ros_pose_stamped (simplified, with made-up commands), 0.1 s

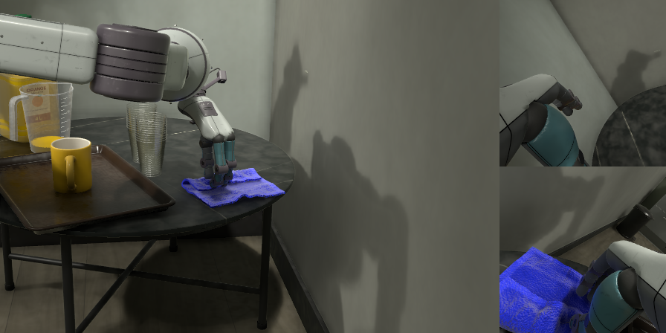R 857 -363 444, 1 0 -100, -23 -97 0, 31, tips 21 32 153, 30 83 155, 6 84 154. L 790 100 855, 14 0 -99, -99 0 -14, 119, tips 21 14 152, 30 -130 154, 6 -130 154. Camera -138 -1476 1001, 66 67 -34, 72 -69 4
right_pose: {position: {x: 0.8568, y: -0.3627, z: 0.4435}, orientation: {x: 0.993, y: -0.114, z: 0.005, w: 0.001}}
right_gripper: {position: 0.0306}
right_thumb: {thumb_x: 0.0213, thumb_y: 0.0324, thumb_z: 0.1534}
right_index: {index_x: 0.0297, index_y: 0.0831, index_z: 0.1546}
right_middle: {middle_x: 0.0058, middle_y: 0.0838, middle_z: 0.1544}
left_pose: {position: {x: 0.7901, y: 0.0998, z: 0.8550}, orientation: {x: -0.706, y: 0.704, z: -0.050, w: 0.049}}
left_gripper: {position: 0.1190}
left_thumb: {thumb_x: 0.0214, thumb_y: 0.0135, thumb_z: 0.1519}
left_index: {index_x: 0.0299, index_y: -0.1296, index_z: 0.1536}
left_middle: {middle_x: 0.0058, middle_y: -0.1301, middle_z: 0.1545}

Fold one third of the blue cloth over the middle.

right_pose: {position: {x: 0.8607, y: -0.3711, z: 0.4577}, orientation: {x: 0.993, y: -0.114, z: 0.005, w: 0.001}}
right_gripper: {position: 0.0308}
right_thumb: {thumb_x: 0.0215, thumb_y: 0.0322, thumb_z: 0.1533}
right_index: {index_x: 0.0297, index_y: 0.0829, index_z: 0.1546}
right_middle: {middle_x: 0.0057, middle_y: 0.0843, middle_z: 0.1546}
left_pose: {position: {x: 0.7899, y: 0.0997, z: 0.8552}, orientation: {x: -0.706, y: 0.704, z: -0.050, w: 0.049}}
